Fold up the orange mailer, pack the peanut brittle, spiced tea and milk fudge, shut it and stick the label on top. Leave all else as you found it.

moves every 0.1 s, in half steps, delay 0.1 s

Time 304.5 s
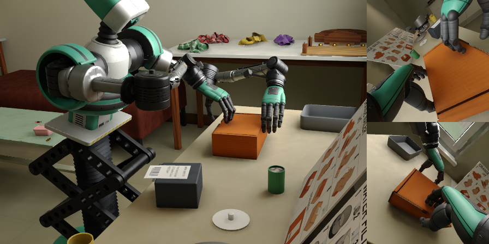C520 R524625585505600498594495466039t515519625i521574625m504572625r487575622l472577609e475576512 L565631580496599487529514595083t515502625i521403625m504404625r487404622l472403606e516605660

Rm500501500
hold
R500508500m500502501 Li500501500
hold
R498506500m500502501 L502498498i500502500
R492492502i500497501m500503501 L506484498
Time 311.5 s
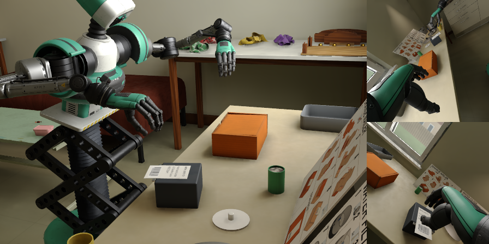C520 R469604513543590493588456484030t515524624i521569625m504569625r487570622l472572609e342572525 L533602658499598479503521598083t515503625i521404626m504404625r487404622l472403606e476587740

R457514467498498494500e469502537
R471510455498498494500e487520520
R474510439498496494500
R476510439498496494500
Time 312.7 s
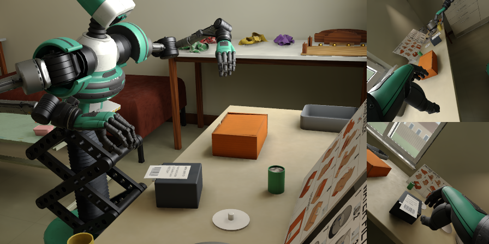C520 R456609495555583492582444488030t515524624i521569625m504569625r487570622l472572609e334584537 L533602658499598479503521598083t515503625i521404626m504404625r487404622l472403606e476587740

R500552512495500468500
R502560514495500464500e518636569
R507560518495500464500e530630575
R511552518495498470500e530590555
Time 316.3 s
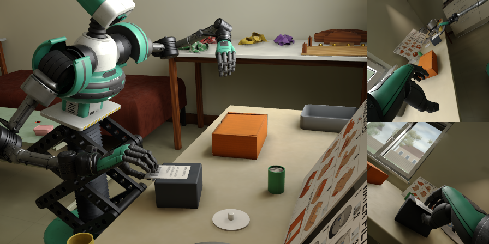C520 R470628498582557492557418495020t515529624i521565625m504564626r487565622l472567609e349622549 L533602658499598479503521598075t515499625i521407626m504409625r487409622l473418609e476587740

Ri500496500m500494500r500495500l500494500 Lt500497500i500503500m500505500r500505500l500506500
Rt500504500i500496500m500494500r500495500l500494500 Lt500497500i500503500m500505500r500505500l500505500
Rt500504500i500496500m500494500r500495500l500494500 Lt500497500m500505500r500505500l500506500
Rt500504500i500496500m500499499r500495500l500494500 Lt500497500i500503500m500505500r500505500
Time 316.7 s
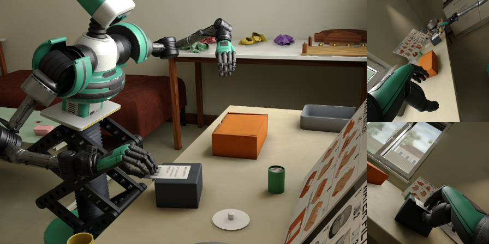C520 R470628498582557492557418495012t515533624i521561625m504558626r487560622l472560610e349622549 L533602658499598479503521598068t515496625i521410626m504415625r487414622l473425609e476587740

Rt500504500i500495500r500495500l500495500 Lt500497500i500503500m500505500r500505500l500505500
Rt500504500i500495500r500495500 Lt500497500m500505500r500505500l500505500
Rt500504500i500499500r500496500 Lt500496500i500503500m500505500r500505500l500505500
Rt500505500i500501500r500500499 Lt500496500m500505500r500505500l500505500
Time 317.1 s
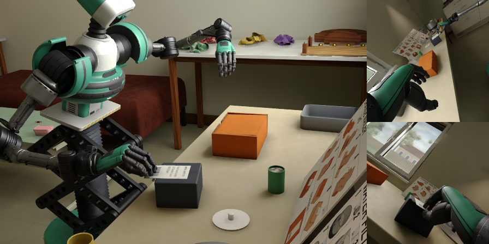C520 R470627499582557492557418495005t515537625i521556626m504558625r487554622l472554610e349622549 L533602658499598479503521598059t515492625i521414626m504422625r487421622l473432609e476587740

Rt500503499i500497499r500498499l500499500 Lt500496500i500503500m500505500r500505500l500505500
Rt501508497i500493498m500498499r501497499 Lt500495500i500503500m500505500r500505500l500504500
Ri500492498r501498499 Lt500495500i500504500m500505500r500505500l500504500
Rt501509497i500492498m500497499r501498499l500499500 Lt500495500m500505500r500505500l500505500
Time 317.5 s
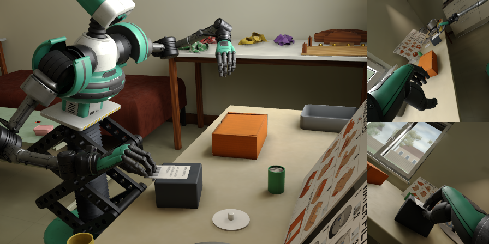C520 R470627498582557492557418495003t515538624i521556626m504557625r487554622l472553610e349622549 L533602658499598479503521598049t515487625i520417626m504428625r487427622l473438609e476587740

Rt501507498r500497499 Lt500494500i501504500m500505500r500505500
Rt501508498r500498499 Lt500494500i501505500m500505500r500505500l500505500
Rt501509497i499492497m500497499 Lt500494500i500506500m500505500r500505500l500505500
Rt501510497i499491497r500498499 Lt500494500i500506500m500505500r500505500l500505500
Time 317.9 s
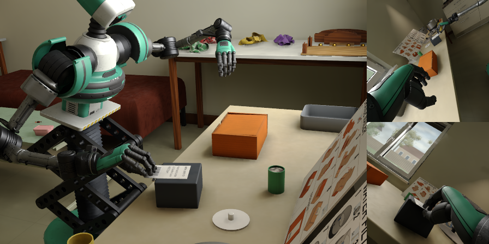C520 R470627498582557492557418495002t515539624i522555626m504557625r487554622l472552610e349622549 L533602658499598479503521598038t515481625i521422626m504433625r487433622l472442609e476587740

Rt501511496 Lt500494500i500506500m500505500r500505500
Rt501512496i499490496m500496499 Lt500493500i500507500m500505500r500505500
Ri499489496 Lt500493500i500507500m500505500r500505500
Rt501513495i499488495m500495498r501497499 Lt500493500i500507500m500505500r500505500
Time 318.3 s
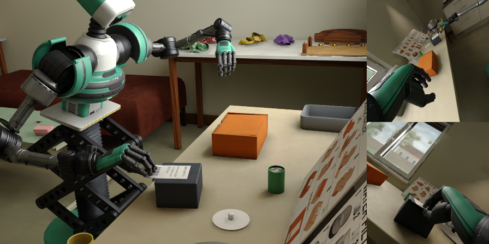C520 R470627498582557492557418495000t515541624i521555626m504556625r487554622l472552610e349622549 L533602658499598479503521598022t515473625i521430626m504440625r487440622l472447609e476587740

Lt500493500i500507500m500505500r500505500
Rt502514495i498487495 Lt500493500i500507500m500505500r500505500
Rt502515494m500495497 Lt500493500i500507500m500505500r500505500
Rt502516493i499486494m500494497 Lt500494500i500507500m500504500r500504500
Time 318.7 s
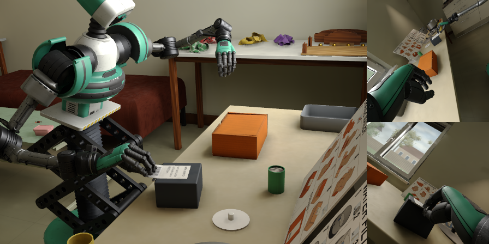C520 R470627498582557492556418495000t515542623i521555626m504556625r488553622l472552610e349622549 L533602658499598479503521598009t515465625i521438626m504445626r487445622l472447609e476587740

Lt500493499i500507499
Rt502517493i499485494r500496499 Li500508499
Rt502518492i498484493m501493497 Lt500494498i500504499m500502499
Lt501485494i499508497m500505498
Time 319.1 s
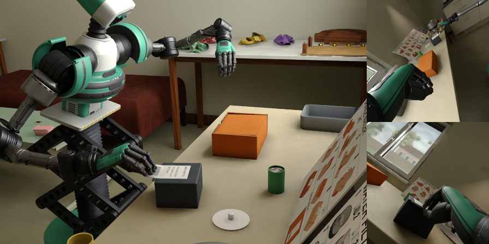C520 R470627498582557492556418495000t515542623i521555626m503556625r487553622l472552610e349622549 L533602658499598479503521598000t515458624i521447626m504449626r487449622l472447609e476587740

Rt503520492i499483493r501495498 Lt502481492i499509496m500505497
Rt502521490i498483492 Lt501491497i499505498m500502499
Rt502522490i497482492m500493497r501495498 Lt501498500i500502499m501500500
Rt502523489i495481491m500492496 Lt500499500i500501499
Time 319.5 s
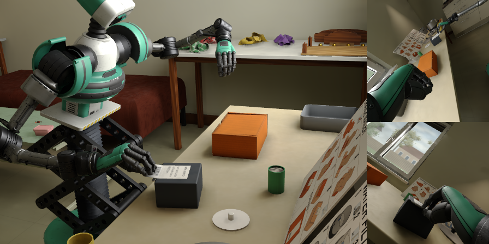C520 R470627498582556492556417495000t516542623i525554626m504555625r488553622l472552610e349622549 L533602658499598479503521598000t515455623i521447626m504450625r487449622l472447609e476587740

Rt502524488 Lm500501500
Rt502526487i492481490
hold
R496506500t504527487i495479490m501491496r501494497 L504500488
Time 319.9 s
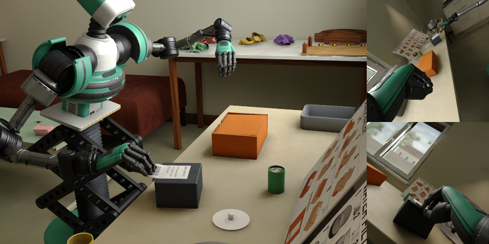C520 R470626498582556492556417495000t515542623i524554625m503555624r488553622l472552610e349622549 L533602659499598479503521598000t515456624i521446625m504450626r487449622l472447609e476587740

R488498500t505528486i497479490 L511502470t501497499i499503499
R480492503 L520504443
R474484503e474476501 L527506419500498500500
R468476503e468468499 L531506403
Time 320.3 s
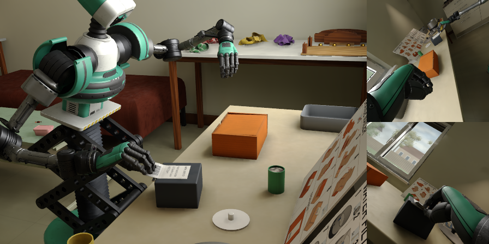C520 R469625499582557492557418495000t514544623i521554626m504554624r488553621l472552610e346620549 L537603650499598480502520598000t515456624i521446625m504450625r487449622l472447609e484593732

R470472505e468462495 L533506395500498498500
R474466503t505525487m501491495r500500501e470464497 L536508391
R476456503 L538510391500496498500
R478446503 L537510393
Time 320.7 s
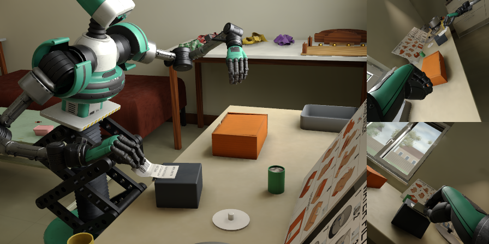C520 R462619500581557492557418495000t515545623i520554625m504554625r488548620l472552610e340612549 L544605628499598480501520598000t515456624i521446625m504450625r487449622l472447609e497598713

R480436503r500499499 L537510393498496498500
R486426502 L537510395
R494416502 L537510397
R500422504 L531510411
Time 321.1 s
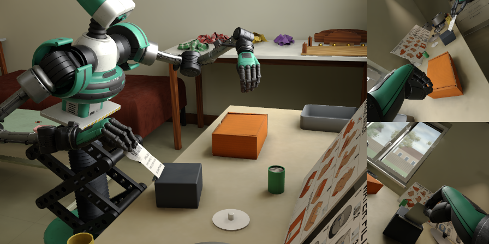C520 R459605500581558492557418494000t515545623i520554625m504554625r488547619l472552610e335604547 L551607606499598480500520598000t515456624i521446625m504450625r487449622l472447609e504598693

R504440506 L522508433498496498500
R515464516 L515504462
R531482529498502498500 L508502486
R547494544498504498500
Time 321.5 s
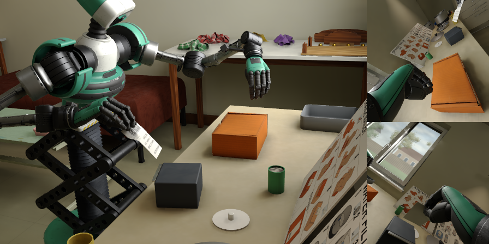C520 R461594502581558492557418494000t515545623i520554625m504554625r488547619l472552610e334597542 L555608594500598479498521598000t515456624i521446625m504450625r487449622l472447609e506596684

R558498552500504498500
R564498552500504498500
R565498542500504498500 L500500500
R573498538500504498500
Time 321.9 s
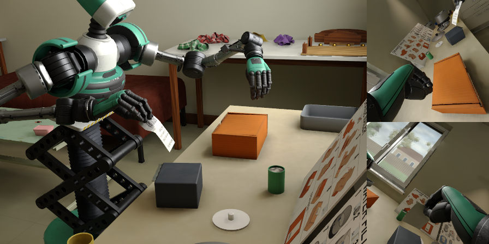C520 R473593512582557490556418493000t515545623i520554625m504554625r488547619l472552610e339588531 L556608594500598479498521598000t515456624i521446625m504450625r487449622l472447609e505597684

R583496541498506498500
R590496551498506498500
R588498563500506498500
R582500571500506498500 Lt500498499i500502500
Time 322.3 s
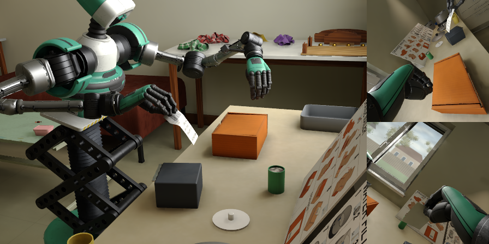C520 R489593520582556487555417492000t515545623i520554625m504554625r488547619l472552610e352578518 L556608594500598479498521598000t515456624i521446625m504450625r487449622l472447609e505597684

R575500580500506498500t505524487i499479489m500490494
R567500584498506498500 Lt500497499i500503499
R555500586498506498500e625478474
R545502577
